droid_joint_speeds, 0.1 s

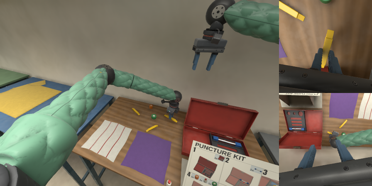R joints 106 35 -82 105 107 -102 58, 703 -69 565, 0 0 -100, -25 97 0, 54. L joints 89 22 -113 86 89 -66 -46, 822 11 86, 1 0 -100, 93 -36 1, 17. Torso joints 796. Base. Camera 141 31 755, 77 29 -56, 35 -94 0

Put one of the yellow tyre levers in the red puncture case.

[-0.04, 0.01, -0.02, 0.03, -0.04, 0.03, 0.00, 0.51, 0.11, 0.22, -0.12, 0.64, -0.17, 0.04, 0.58, 1.00, 0.037, 0.000, 0.000, 0.00]
